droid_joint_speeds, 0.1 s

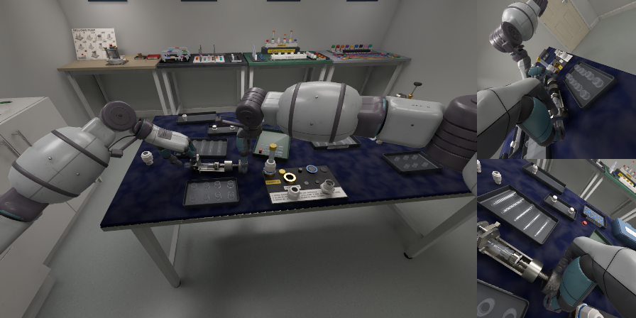R joints 122 32 -95 95 69 -76 68, 789 -38 34, -30 0 -95, 95 -3 -30, 37, tips 23 13 154, 23 85 154, 9 55 79. L joints 80 45 -37 99 90 -72 -59, 770 181 60, 27 -12 -95, -1 99 -13, 17, tips 21 -32 153, 23 -84 155, 9 -55 93. Torso joints 307. Base. Head -1 40. Camera 251 -3 506, 76 -2 -64, -2 -100 0

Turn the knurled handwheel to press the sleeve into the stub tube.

[0.06, 0.25, -0.43, 0.88, -1.74, 0.21, 1.27, 0.66, 0.002, -0.019, -0.001, 0.001, 0.011, 0.000, 0.000, 0.000, 0.000, -0.01, 0.00, 0.00, 0.01, 0.00, 0.00, 0.00, 0.88, 0.000, 0.000, 0.000, 0.000, 0.000, 0.000, 0.000, 0.000, 0.000, 0.004, 0.000, 0.000, 0.00, 0.00, 0.00]
